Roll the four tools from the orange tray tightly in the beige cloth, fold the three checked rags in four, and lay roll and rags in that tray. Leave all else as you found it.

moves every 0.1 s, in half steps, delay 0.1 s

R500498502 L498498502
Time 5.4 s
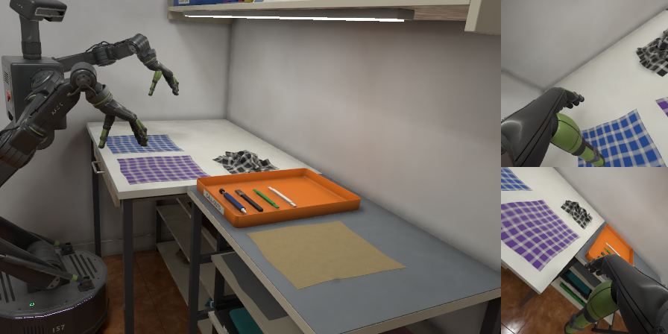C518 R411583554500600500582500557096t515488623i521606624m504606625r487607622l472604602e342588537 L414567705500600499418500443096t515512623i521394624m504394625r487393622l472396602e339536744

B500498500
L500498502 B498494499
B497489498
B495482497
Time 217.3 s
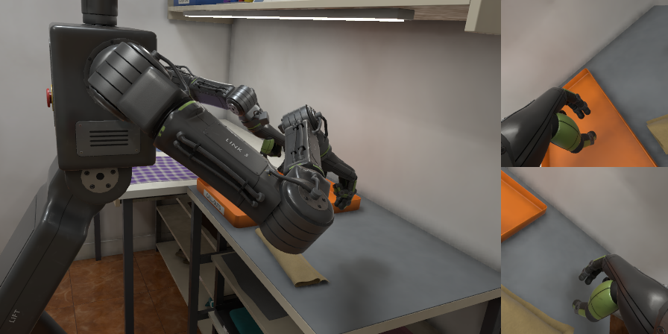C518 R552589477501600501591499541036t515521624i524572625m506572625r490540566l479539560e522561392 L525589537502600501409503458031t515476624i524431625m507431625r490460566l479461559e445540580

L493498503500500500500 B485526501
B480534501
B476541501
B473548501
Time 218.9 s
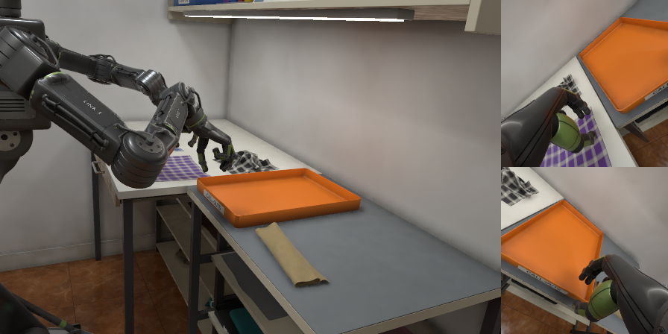C518 R479589532502600500591498542036t515521624i524572625m506572625r490540566l479539560e450561446 L451589592502600501410502457031t515476624i524431625m507431625r490460566l479461559e372540632

L501498496 B492514500
B496507501
B499507500
B500514500
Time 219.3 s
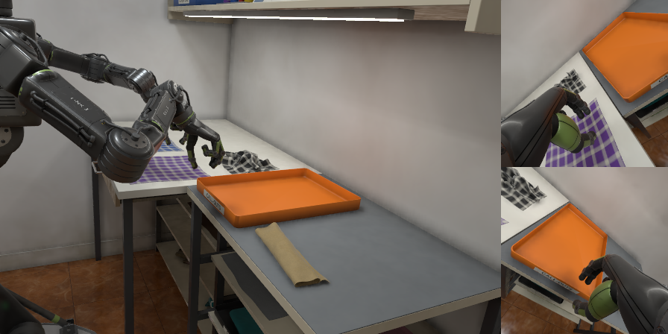C518 R473589536501600501591499542036t515521624i524572625m506572625r490540566l479539560e443560451 L445589596502600501410502457031t515476624i524431625m507431625r490460566l479461559e365540638

B501526500
B500537500
B500546500
B500552500
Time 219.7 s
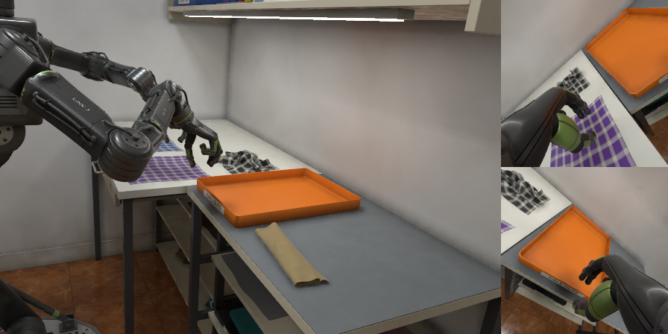C518 R470589544501600501591499542036t515521624i524572625m506572625r490540566l479539560e440561460 L442589604502600502410502457031t515476624i524431625m507431625r490460566l479461559e360540647

R498498500 B500557501
B500560500
B500560500
B500558500
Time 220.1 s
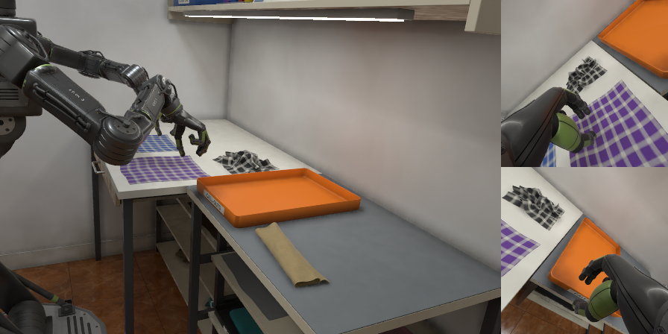C518 R458589570501600501591499542036t515521624i524572625m506572625r490540566l479539560e427561487 L430589630502600501410502457031t515476624i524431625m507431625r490460566l479461559e348540674

B500556501
B500550500
B500542500
B500533500
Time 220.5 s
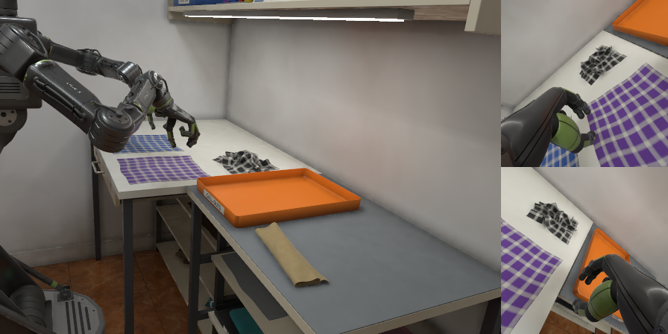C518 R448589592501600500591499542036t515521624i524572625m506572625r490540566l479539560e418561507 L419589652502600501410502457031t515476624i524431625m507431625r490460566l479461559e338540694

B500523500
B500512500
hold
hold
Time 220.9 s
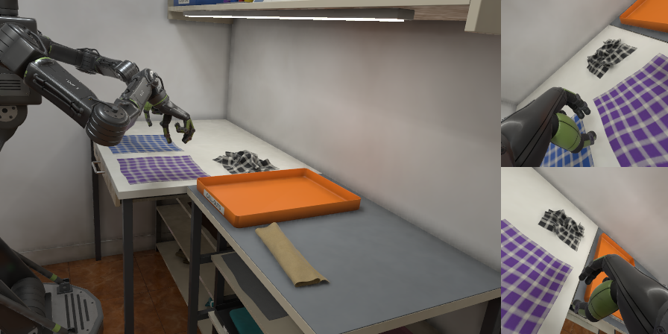C518 R444589599501600500591499542036t515521624i524572625m506572625r490540566l479539560e415560513 L416589659502600501410502457031t515476624i524431625m507431625r490460566l479461559e336540699

hold
hold
hold
hold
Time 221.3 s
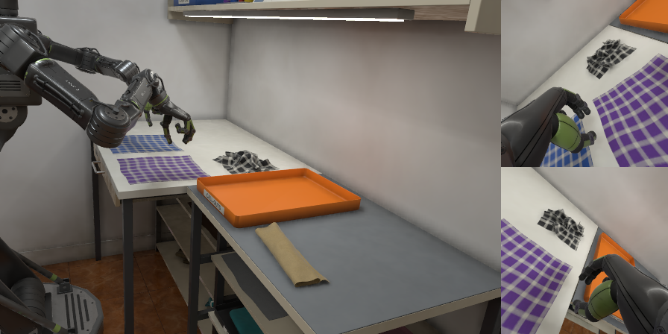C518 R445589598501600501591499542036t515521624i524572625m506572625r490540566l479539560e415561513 L416589658502600501410502457031t515476624i524431625m507431625r490460566l479461559e336540699

hold
hold
hold
R498502498 L498502498
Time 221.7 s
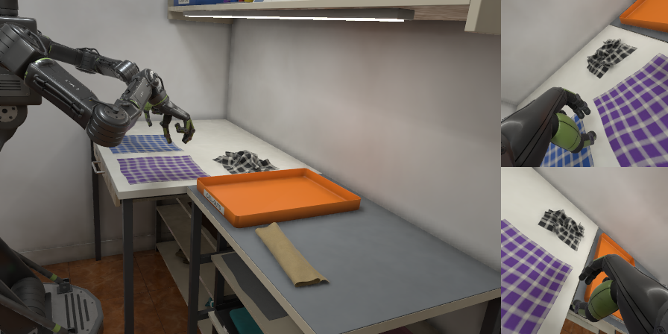C518 R444589599501600501591499542036t515521624i524572625m506572625r490540566l479539560e415561513 L416589658502600501410502457031t515476624i524431625m507431625r490460566l479461559e335540699

R498514500e500516502 L498514500e502516500
R498530500e502534502 L498530500e502532500
R496544499e500546502 L498544500e500546500
R498550500e498546500 L498550500e500550498
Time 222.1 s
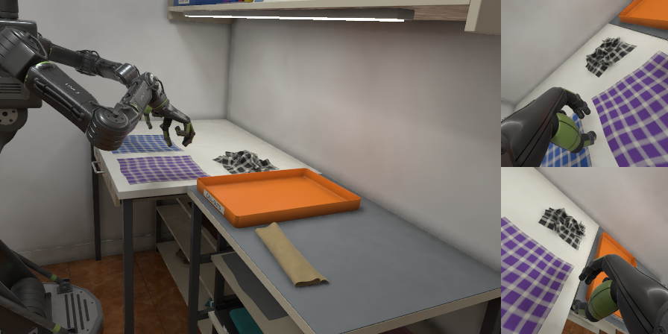C518 R444594599501600501591499542036t515521624i524572625m506572625r490540566l479539560e415567513 L416594658502600501410502457031t515476624i524431625m507431625r490460566l479461559e335546699

R498546500e498544500 L498546500e500546498
R498542500e500542500 L498540500e500542498
R500538500e500540502 L498538500e502540500
R500536500e500540502 L498538500e502540500
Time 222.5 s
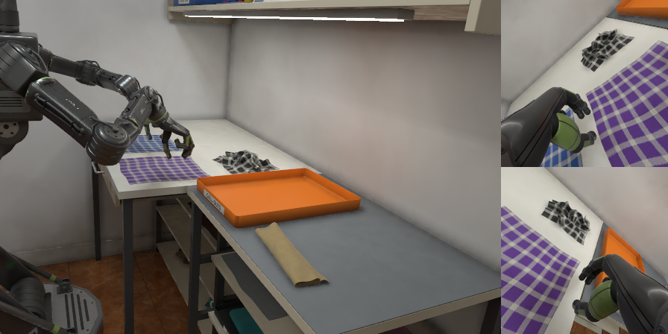C518 R444604599501600501591499542036t515521624i524572625m506572625r490540566l479539560e415574513 L416603658502600501410502457031t515476624i524431625m507431625r490460566l479461559e335553699

R498530500e502538502 L498530500e502538500
R498518500e503528503 L498516498e502528500
Re504512501
hold
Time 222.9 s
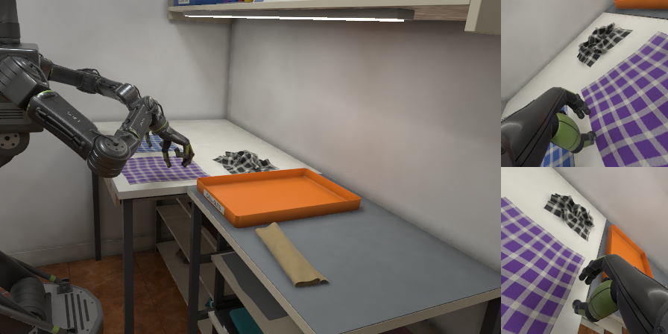C518 R444611599501600501591499542036t515521624i524572625m506572625r490540566l479539560e415582513 L416610658502600501410502457031t515476624i524431625m507431625r490460566l479461559e335561699

R498498498
hold
hold
L498500500t498515500i498503500m498504501
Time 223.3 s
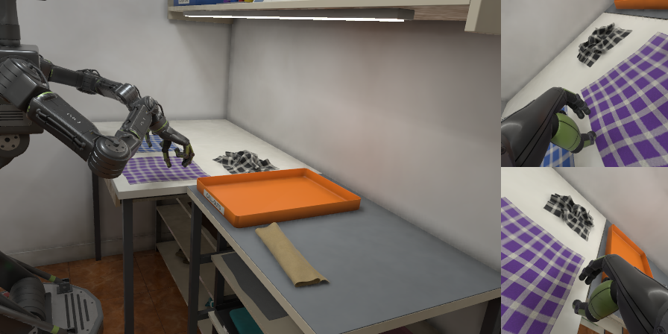C518 R444610598501600501591499542036t515521624i524572625m506572625r490540566l479539560e415582513 L416610658502600501410502457031t515476624i524431625m507431625r490460566l479461559e336561699

hold
Lt498514500
Li499503500m499504500
Li500503500
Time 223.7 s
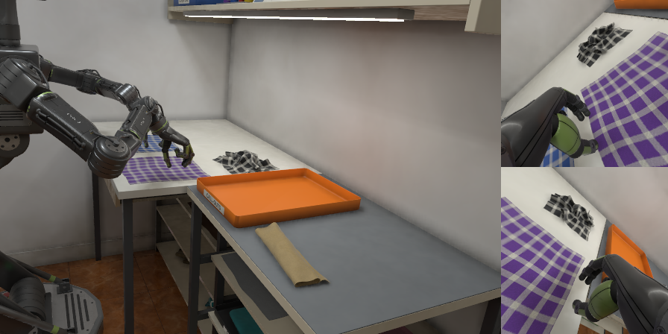C518 R444610598501600501591499542036t515521624i524572625m506572625r490540566l479539560e415582513 L416610658502600501410502457042t513491625i522434625m505435626r490460566l479461559e335561699

Li500503500m499504500
Li500503500m500504500
Li500503500m500504500
Li500503500m500504499
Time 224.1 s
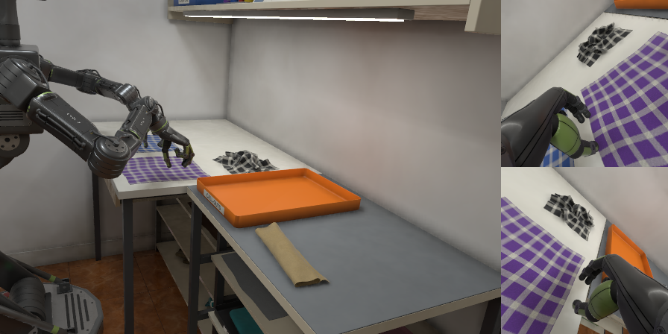C518 R444610598501600501591499542036t515521624i524572625m506572625r490540566l479539560e415582513 L416610658502600501410502457038t513492625i521438625m504440626r490460566l479461559e335561699

Li500503500
Li500503500
Li500503500m500501500
Rt499492500i498498500m498497500 Li500503500
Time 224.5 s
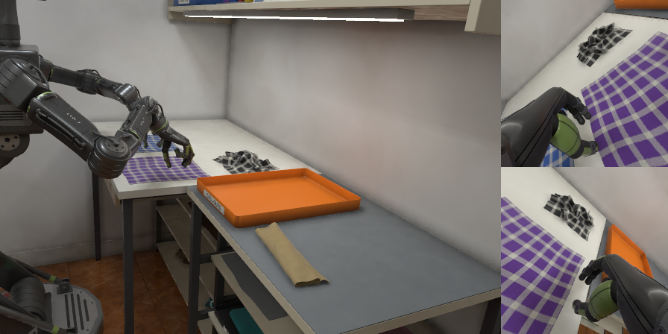C518 R444610598501600501591499542036t515521624i524572625m506572625r490540566l479539560e415582513 L416610658502600501410502457035t513492625i521441625m504443625r490460566l479461559e335561699

Rt499489500m498497501
Rt499489500
Rt499493500i500498501m499497501
Rt499495500i500498500
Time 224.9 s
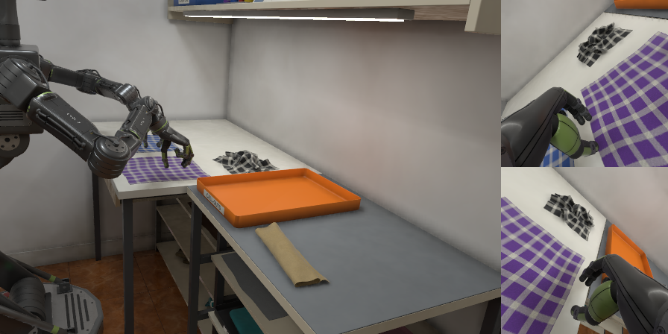C518 R444610598501600501591499542044t514511624i522570625m504570626r490540566l479539560e415582513 L416610658502600501410502457034t513492625i521443625m504443625r490460566l479461559e335561699

Ri500498500m499497500
Ri500498500m500497500
Ri500498500
Ri500498500m500497500
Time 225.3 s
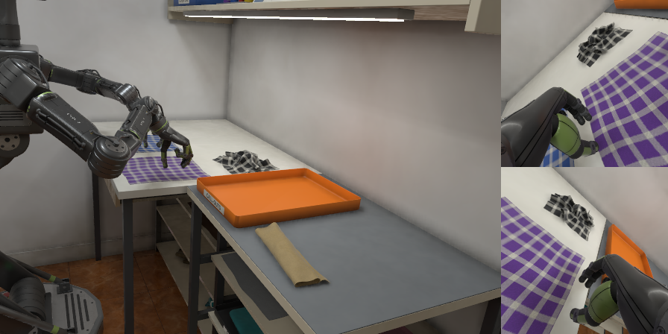C518 R444610598501600501591499542045t513507624i522568626m504566626r490540566l479539560e415582513 L416610658502600501410502457034t513492625i521443625m504443625r490460566l479461559e335561699

Ri500498500m500497500
Ri500498500m500497500
Ri500498500m500497500
Ri500498500m500496499
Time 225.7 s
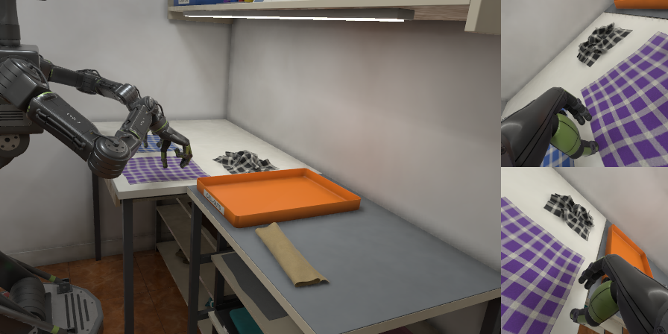C518 R444610598501600501591499542042t513507624i522566626m504563626r490540566l479539560e415582513 L416610658502600501410502457034t513492625i521443625m504443625r490460566l479461559e335561699

R498500500i500498500m500496499
R495506503i500498500m500496499 L500506502
R493516505i500498500 L501516506
R492528509i500498500 L502528511
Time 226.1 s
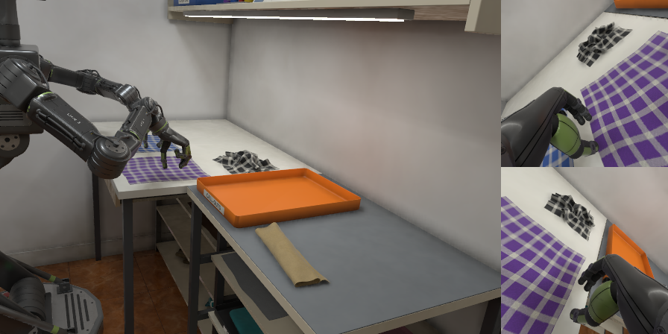C518 R444612599501600501591499542039t513507624i522563626m504558625r490540566l479539560e415582513 L416612659502600501410502457034t513492625i521443625m504443625r490460566l479461559e335561699

R489536512i500498500 L501534513
R489536512i500498500 L501534513
R492532509500498500500i499498500 L500528510
R495524505i499498500 L499522506
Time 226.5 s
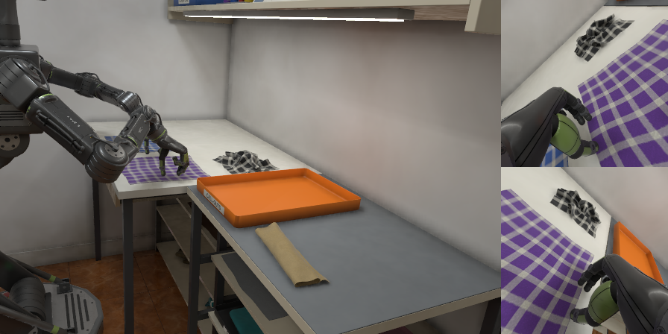C518 R442620602501600501590499543037t513507624i522561626m504557625r490540566l479539560e413586515 L417620662502600501410502457034t513492625i521443625m504443625r490460566l479461559e334565699

R498516502i500497500 L500516502
R498510500i500497499 L498512500
R498506498 L498508500
L498506500
